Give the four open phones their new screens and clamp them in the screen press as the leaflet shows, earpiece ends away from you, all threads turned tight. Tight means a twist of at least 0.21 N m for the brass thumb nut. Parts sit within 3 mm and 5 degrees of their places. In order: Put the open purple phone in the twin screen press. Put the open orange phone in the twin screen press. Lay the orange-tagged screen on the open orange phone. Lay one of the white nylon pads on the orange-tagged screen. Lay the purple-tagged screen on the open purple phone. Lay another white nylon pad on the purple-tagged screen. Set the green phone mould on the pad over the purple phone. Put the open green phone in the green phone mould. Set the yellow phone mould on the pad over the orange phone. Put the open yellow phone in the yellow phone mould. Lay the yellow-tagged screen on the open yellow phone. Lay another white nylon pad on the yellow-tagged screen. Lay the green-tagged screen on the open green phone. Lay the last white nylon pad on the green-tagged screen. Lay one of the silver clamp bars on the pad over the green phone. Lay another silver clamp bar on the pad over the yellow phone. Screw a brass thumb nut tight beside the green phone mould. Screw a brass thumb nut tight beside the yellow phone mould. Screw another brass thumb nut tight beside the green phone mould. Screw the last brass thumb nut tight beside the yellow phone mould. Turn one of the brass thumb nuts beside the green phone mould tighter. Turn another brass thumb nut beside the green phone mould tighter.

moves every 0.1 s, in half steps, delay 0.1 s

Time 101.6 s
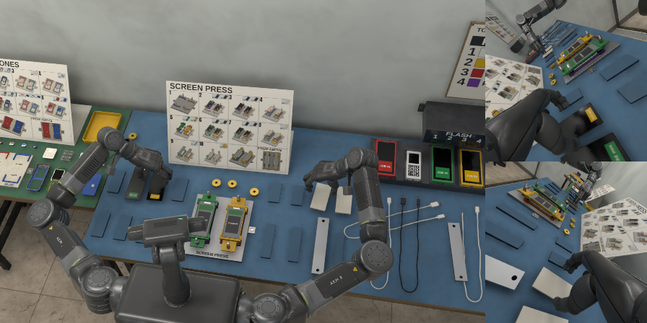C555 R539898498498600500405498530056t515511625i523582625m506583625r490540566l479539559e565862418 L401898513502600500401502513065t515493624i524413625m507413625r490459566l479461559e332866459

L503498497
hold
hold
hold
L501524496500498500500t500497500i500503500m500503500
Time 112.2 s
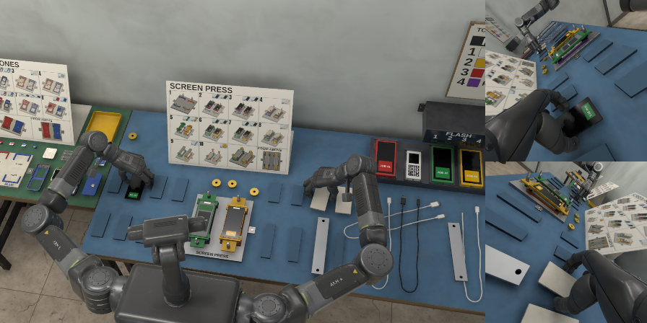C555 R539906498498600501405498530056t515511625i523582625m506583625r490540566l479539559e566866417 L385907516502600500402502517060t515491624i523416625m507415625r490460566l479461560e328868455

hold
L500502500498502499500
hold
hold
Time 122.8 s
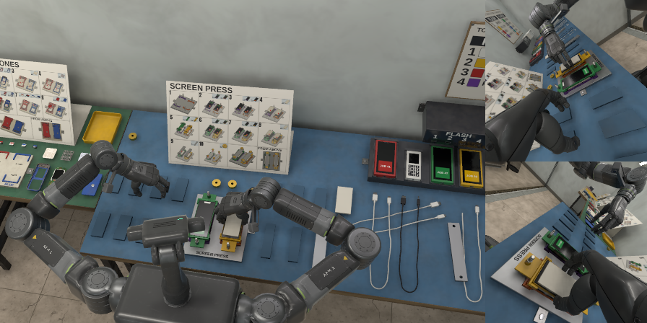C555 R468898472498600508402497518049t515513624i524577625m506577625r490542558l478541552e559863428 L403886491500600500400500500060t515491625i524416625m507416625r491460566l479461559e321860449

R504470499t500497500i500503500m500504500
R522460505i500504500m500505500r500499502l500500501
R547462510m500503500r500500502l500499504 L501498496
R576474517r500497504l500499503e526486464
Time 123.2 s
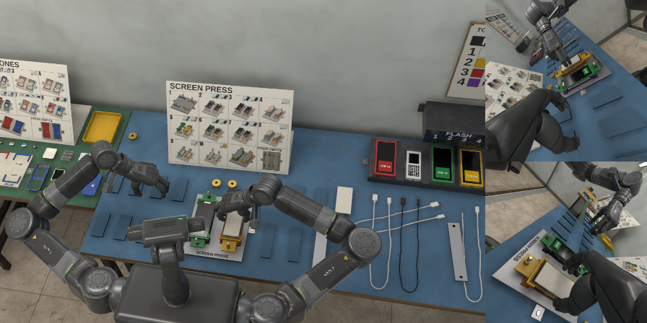C555 R470893473498600508402497518056t515511624i524581625m506582625r490541559l478541553e559861428 L403886491500600500400500500060t515491625i524416625m507416625r491460566l479461559e321860449

R598486522498500499500i500501500r500498504e534494452
R611496526l501500502e532498449
R613498527497500501500r500500502
R613498527496500501500r500500502
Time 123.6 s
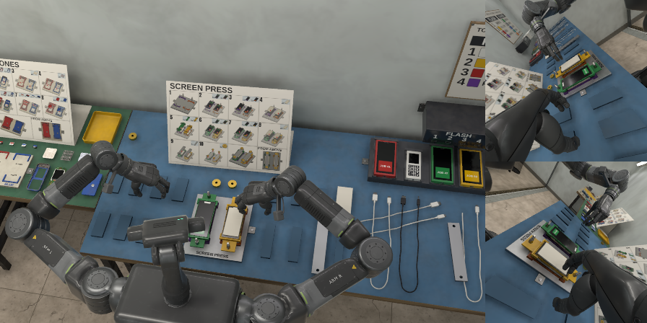C555 R488891477499600507402497518057t515510624i524582625m506582625r490539563l478540556e565860420 L403886491500600500400500500060t515491625i524416625m507416625r491460566l479461559e321860449

R612498524l500500502
R612498524496500499500r500501502
R612500524
R611498526498500499500e505494489
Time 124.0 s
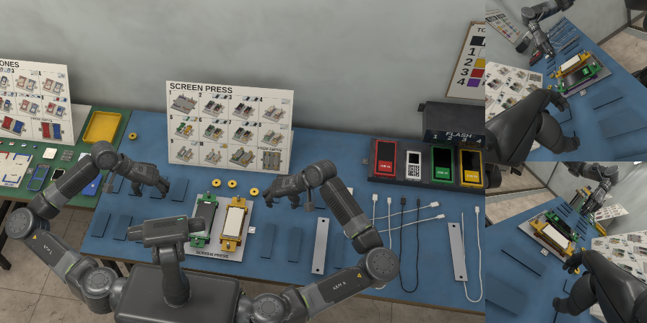C555 R510891482498600505402497518057t515510624i524582625m506582625r490540565l478540558e568861413 L403886491500600500400500500060t515491625i524416625m507416625r491460566l479461559e321860449

R611498526496500499500l501499501e501494498
R611496526e498492508
R611498526496500499500e493494515
R611500526e491492522
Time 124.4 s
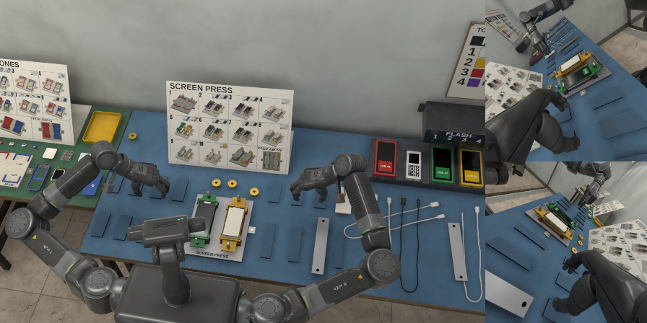C555 R528891487498600503402497518057t515510624i524582625m506582625r490540566l479539559e569860411 L403886491500600500400500500060t515491625i524416625m507416625r491460566l479461559e321860449

R609500526496500499500e484490531
R606508524e480492538
R595518523e476494543
R566534516e482502532
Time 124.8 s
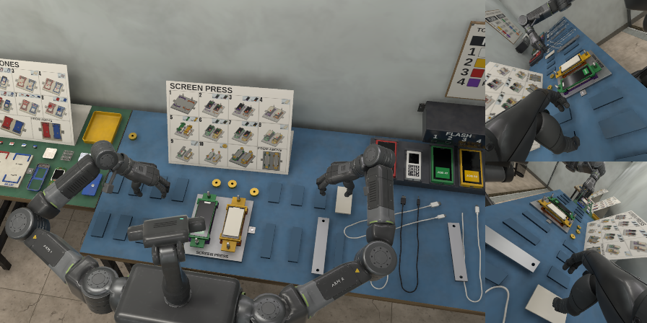C555 R549891492497600501402497518057t515510624i524582625m506582625r490540566l479539559e567859416 L403886491500600500400500500060t515491625i524416625m507416625r491460566l479461559e321860449

R533540508
R510530501
hold
hold
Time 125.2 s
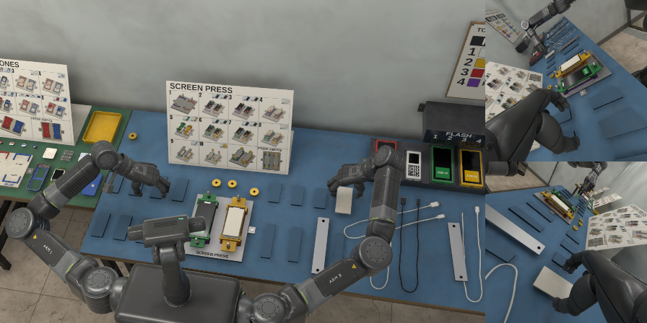C555 R558898494498600501402497518057t515510624i524582625m506582625r490540566l479539559e564860420 L403886491500600500400500500060t515491625i524416625m507416625r491460566l479461559e321860449

R498498499500500500500
R498498499
hold
R497508497
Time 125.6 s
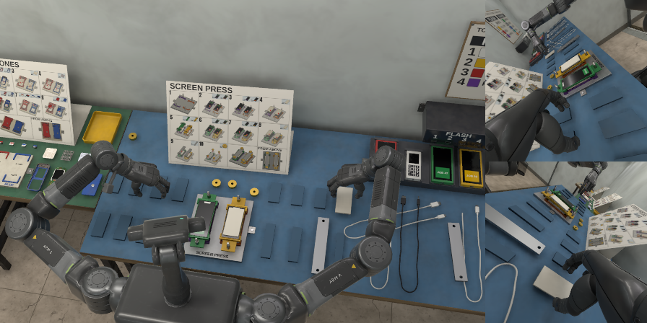C555 R558898494498600501402497518057t515510624i524582625m506582625r490540566l479539559e564860420 L403886491500600500400500500060t515491625i524416625m507416625r491460566l479461559e321860449

R496526499
R496540499
R496540499
R499526497
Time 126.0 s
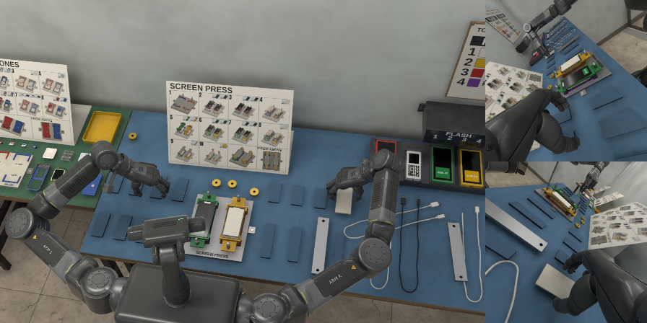C555 R558904494498600501402498518057t515510624i524582625m506582625r490540566l479539559e564862420 L403886491500600500400500500060t515491625i524416625m507416625r491460566l479461559e321860449

R499512497
R499500497500500500500
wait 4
R498498499
hold
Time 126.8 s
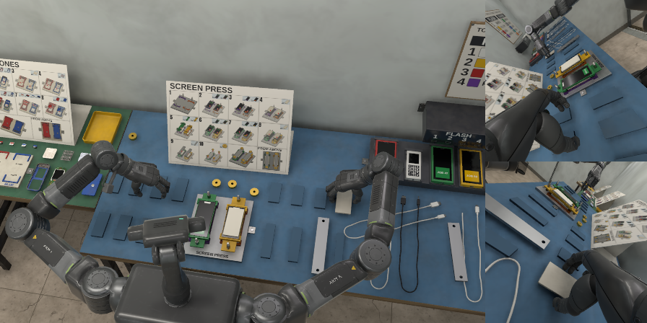C555 R558907494498600500402498518057t515510624i524582625m506582625r490540566l479539559e564864420 L403886491500600500400500500060t515491625i524416625m507416625r491460566l479461559e321860449

R498496499
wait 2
Rt500505500i500495500m500495500
hold
Rt500505500i500495500m500495500
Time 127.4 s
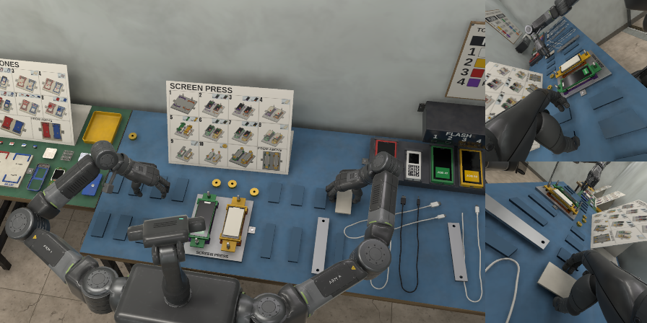C555 R557906494498600500402498518052t515512624i524580625m506580625r490540566l479539559e564864420 L403886491500600500400500500060t515491625i524416625m507416625r491460566l479461559e321860449

Rt499504500i500495500m500495500
Rt499499500i500495500m500499500
Rt500502500i500499500
Rt501508499i499499499m500498499r500500498l500500498
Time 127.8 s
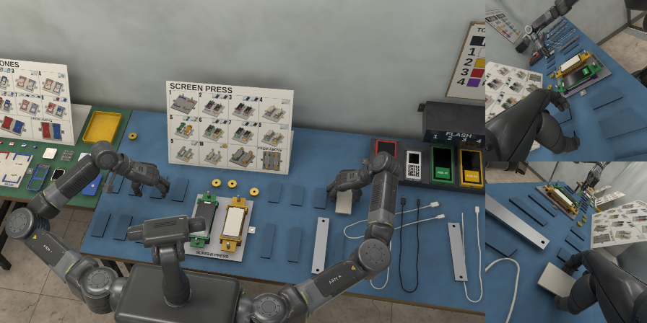C555 R557906494498600501402498518048t515514625i524576626m506577625r490540566l479539559e564864420 L403886491500600500400500500060t515491625i524416625m507416625r491460566l479461559e321860449

Rt501509499r500500497
R499492497t501509499i500497499m500496499l501500497
R499482497t500507500i500495500r500500497
R497462497r500500497l501501498
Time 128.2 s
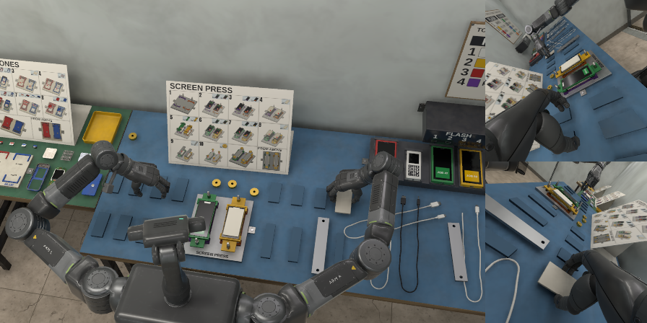C555 R557906494498600500402498518046t515516624i524577625m506577625r490540563l479539557e564864420 L403886491500600500400500500060t515491625i524416625m507416625r491460566l479461559e321860449

R494438498l500500498
R475426494t501508499i500497500r500500497l500500498
R442426490e510474488
R411444483m500497500r500501498l500501498
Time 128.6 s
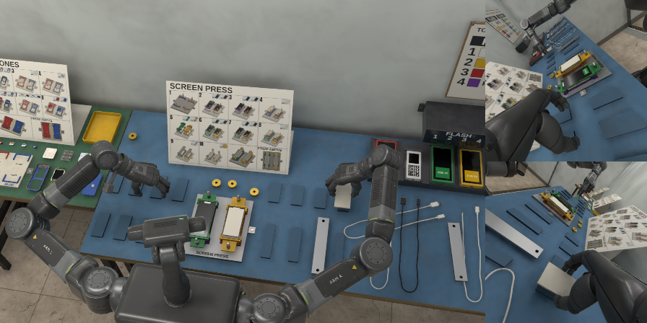C555 R556897494498600501402497518046t515515625i524576625m506576625r490540560l479539555e564860420 L403886491500600500400500500060t515491625i524416625m507416625r491460566l479461559e321860449

R393468481
R383488480502500501500
R379498479t500507499i499496499m500496499r500501499l500501499
R377498478504500501500e502506494
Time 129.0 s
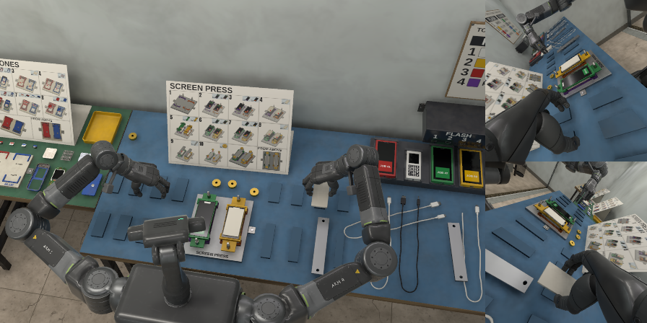C555 R535890491498600501402498518046t516516624i524577626m506577625r490541558l479540553e567859416 L403886491500600500400500500060t515491625i524416625m507416625r491460566l479461559e321861449

R379498479504500501500e499498502
R379498479504500501500
R379498479
R381498480502500501500
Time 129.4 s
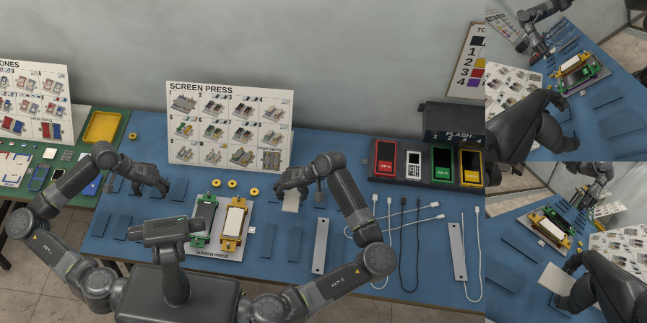C555 R512890487499600503402498518046t516515624i523576625m506577625r490541558l478541552e567860416 L403886491500600500400500500060t515491625i524416625m507416625r491460566l479461559e321861449

R379498479504500501500
R381498480504500499500
R379498479e469492547
R379498479504500501500e463488551
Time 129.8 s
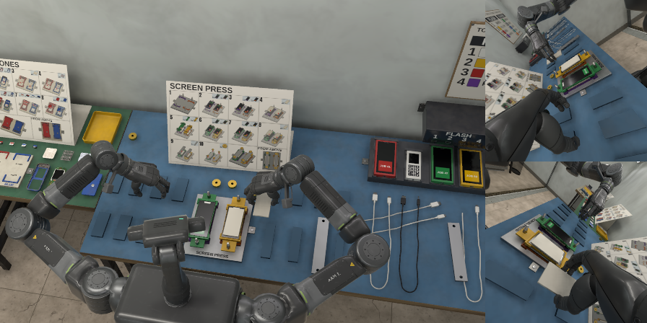C555 R489890484499600505402498518046t516515624i523576625m506577625r490541558l478541552e563860422 L403886491500600500400500500060t515491625i524416625m507416625r491460566l479461559e321861449

R379498479504500501500
R379496479
R379496477502500501500
R383498478504500501500
